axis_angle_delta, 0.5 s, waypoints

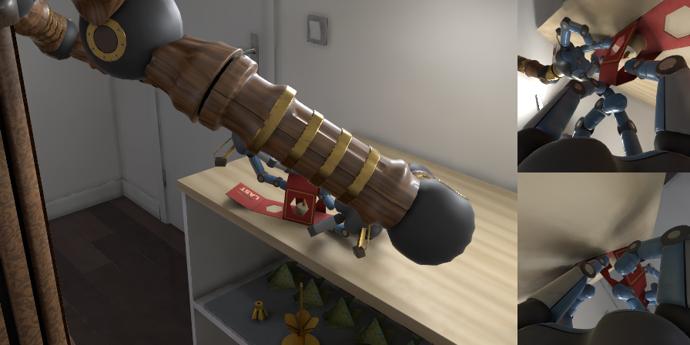R 613 -83 15, -1 78 -63, -1 63 78, 14, tips 0 0 179, 34 0 132, 0 34 132, -34 0 132. L 608 12 125, 30 -79 -53, -19 49 -85, 15, tips 0 60 179, 7 -1 177, 0 25 123, -12 -1 179. Base. Camera -297 -961 725, 57 71 -42, 77 -64 -2

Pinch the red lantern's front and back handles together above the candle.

right position: 0.0 0.0 -0.2; rotation: -0.99 0.00 -0.17 0.1; gripper: 2.2; thumb: 0.0 -0.7 0.4; index: 0.0 0.0 0.0; middle: 0.0 0.0 0.1; ring: 0.0 0.0 0.0
left position: -0.1 0.0 -1.9; rotation: 0.85 0.51 -0.12 0.5; thumb: 0.0 0.0 0.0; index: -0.9 0.1 -0.6; middle: 0.0 0.0 0.0; ring: 0.7 0.1 -0.4
base: 0.0 0.0 0.0
